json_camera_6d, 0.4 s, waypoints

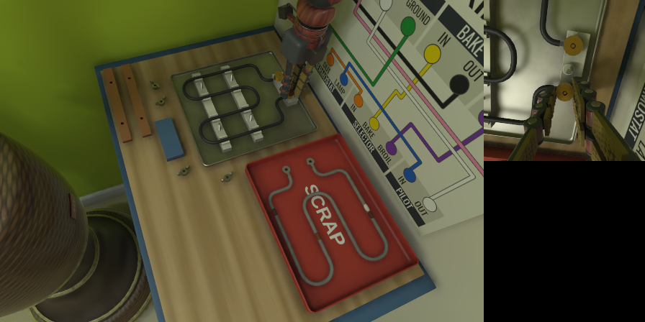R 123 -181 753, -6 44 89, 83 -47 29, 22. Camera 651, 7 -44 -89
{"arm": {"position": [0.123, -0.181, 0.753], "rotation": [-0.550, -0.762, 0.341, 0.833, -0.470, 0.292], "gripper": 0.022}}

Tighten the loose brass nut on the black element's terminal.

{"arm": {"position": [0.123, -0.182, 0.753], "rotation": [0.362, -0.828, 0.429, 0.931, 0.349, -0.111], "gripper": 0.017}}
